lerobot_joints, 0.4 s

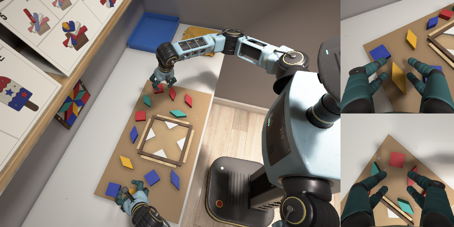R joints 71 44 -63 92 -116 99 7, 559 -249 973, 19 -11 -98, -82 -56 -10, 42, tips 19 -29 131, 19 29 131, -19 29 131, -19 -29 131. L joints 28 53 -28 101 -109 57 -107, 579 239 922, 55 -45 -71, -64 -77 0, 42, tips 19 29 131, 19 -29 131, -19 -29 131, -19 29 131. Torso joints 695. Base. Camera 369 333 1743, 13 -48 -87, -98 -20 -4
{"right_j1.pos": 71.3, "right_j2.pos": 44.1, "right_j3.pos": -63.4, "right_j4.pos": 91.6, "right_j5.pos": -115.5, "right_j6.pos": 98.9, "right_j7.pos": 6.7, "right_grip.pos": 37, "right_thumb_x.pos": 18.6, "right_thumb_y.pos": -29.0, "right_thumb_z.pos": 131.3, "right_index_x.pos": 18.6, "right_index_y.pos": 28.9, "right_index_z.pos": 131.2, "right_middle_x.pos": -18.6, "right_middle_y.pos": 28.9, "right_middle_z.pos": 131.2, "right_ring_x.pos": -18.6, "right_ring_y.pos": -28.9, "right_ring_z.pos": 131.2, "left_j1.pos": 27.7, "left_j2.pos": 53.1, "left_j3.pos": -27.9, "left_j4.pos": 100.9, "left_j5.pos": -109.4, "left_j6.pos": 56.5, "left_j7.pos": -106.6, "left_grip.pos": 38, "left_thumb_x.pos": 18.6, "left_thumb_y.pos": 29.2, "left_thumb_z.pos": 130.8, "left_index_x.pos": 18.6, "left_index_y.pos": -29.2, "left_index_z.pos": 131.1, "left_middle_x.pos": -18.6, "left_middle_y.pos": -29.2, "left_middle_z.pos": 131.1, "left_ring_x.pos": -18.6, "left_ring_y.pos": 29.2, "left_ring_z.pos": 131.1, "t1.pos": 695.0, "forward.pos": 0.0, "left.pos": 0.0, "turn_left.pos": 0.0}

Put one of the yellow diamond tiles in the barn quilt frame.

{"right_j1.pos": 71.8, "right_j2.pos": 36.5, "right_j3.pos": -75.6, "right_j4.pos": 88.8, "right_j5.pos": -137.6, "right_j6.pos": 86.2, "right_j7.pos": -4.1, "right_grip.pos": 38, "right_thumb_x.pos": 18.6, "right_thumb_y.pos": -29.2, "right_thumb_z.pos": 131.3, "right_index_x.pos": 18.6, "right_index_y.pos": 29.7, "right_index_z.pos": 131.5, "right_middle_x.pos": -18.6, "right_middle_y.pos": 29.7, "right_middle_z.pos": 131.5, "right_ring_x.pos": -18.6, "right_ring_y.pos": -29.7, "right_ring_z.pos": 131.5, "left_j1.pos": 27.7, "left_j2.pos": 53.1, "left_j3.pos": -27.9, "left_j4.pos": 100.9, "left_j5.pos": -109.4, "left_j6.pos": 56.5, "left_j7.pos": -106.6, "left_grip.pos": 38, "left_thumb_x.pos": 18.6, "left_thumb_y.pos": 30.0, "left_thumb_z.pos": 130.5, "left_index_x.pos": 18.6, "left_index_y.pos": -29.4, "left_index_z.pos": 131.4, "left_middle_x.pos": -18.6, "left_middle_y.pos": -29.4, "left_middle_z.pos": 131.4, "left_ring_x.pos": -18.6, "left_ring_y.pos": 29.3, "left_ring_z.pos": 131.4, "t1.pos": 695.0, "forward.pos": 0.0, "left.pos": 0.0, "turn_left.pos": 0.0}
